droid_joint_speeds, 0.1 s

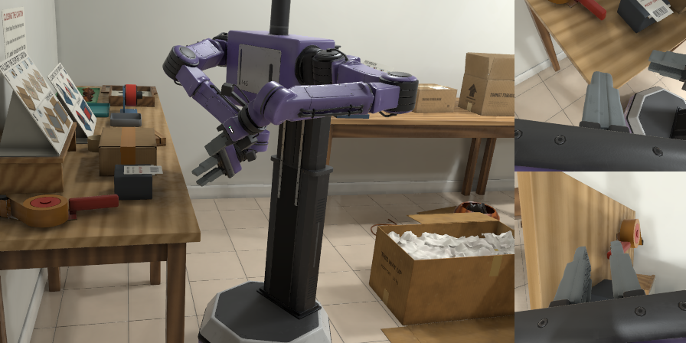R joints 89 -19 55 95 -8 121 2, 429 119 109, 90 -7 -43, 43 -3 90, 25. L joints 76 81 101 101 112 70 -85, 518 287 247, 24 -73 -64, -95 -31 0, 0. Torso joints 795. Base. Camera 1240 1235 589, -64 -70 -31, -75 66 6

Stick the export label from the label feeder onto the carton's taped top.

[0.00, -0.01, 0.00, -0.01, 0.00, 0.00, 0.00, 0.73, 0.00, 0.00, 0.00, 0.00, 0.01, 0.00, -0.01, 1.00, 0.000, -0.097, 0.002, -0.57]
